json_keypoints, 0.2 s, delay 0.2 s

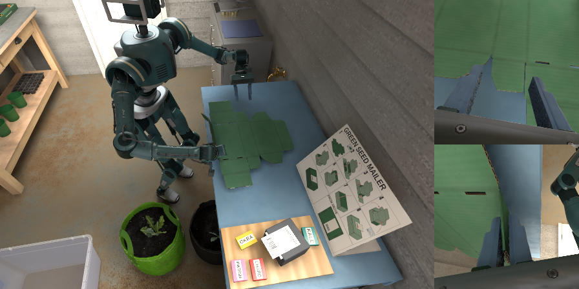R 479 -243 63, -5 65 -76, -86 -42 -30, 7. L 504 63 165, 32 -54 -77, -87 -48 -2, 56. Base. Camera 750 -924 975, -24 61 -76, 93 37 0
{"right": {"points": [484.9, -320.1, 154.2, 491.0, -237.0, 66.8, 467.4, -248.4, 58.6]}, "left": {"points": [465.5, 128.8, 258.0, 471.0, 45.1, 164.2, 537.3, 81.8, 165.9]}, "base": [0.0, 0.0, 0.000]}

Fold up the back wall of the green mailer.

{"right": {"points": [485.1, -320.4, 154.1, 487.8, -238.7, 65.7, 470.6, -247.0, 59.8]}, "left": {"points": [485.1, 190.8, 205.2, 496.8, 71.0, 168.3, 541.9, 113.1, 124.0]}, "base": [0.0, -0.1, 0.000]}
